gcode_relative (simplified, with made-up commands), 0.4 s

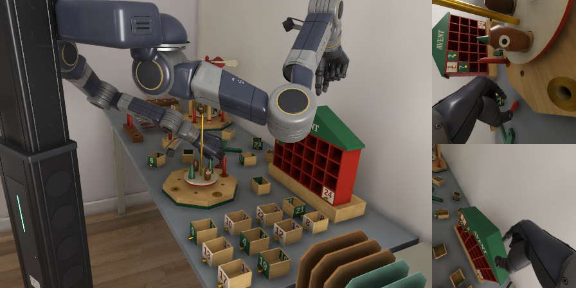R 483 -451 372, 0 0 -100, 100 0 0, 22, tips 15 21 124, 15 73 126, 7 43 74, -10 40 66, -21 39 59. L 499 -85 41, 65 8 -75, -12 99 0, 16, tips 15 -25 125, 15 -68 126, 7 -44 74, -10 -40 66, -22 -39 60. Base. Camera -473 -745 568, 77 52 -37, 57 -82 4

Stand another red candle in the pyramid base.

T1 G91 G1 X0.0 Y0.0 Z0.0 A0.0 B0.0 C0.0 S22.5
T2 G91 G1 X2.2 Y0.2 Z-4.8 A0.0 B-0.5 C-0.3 S15.6
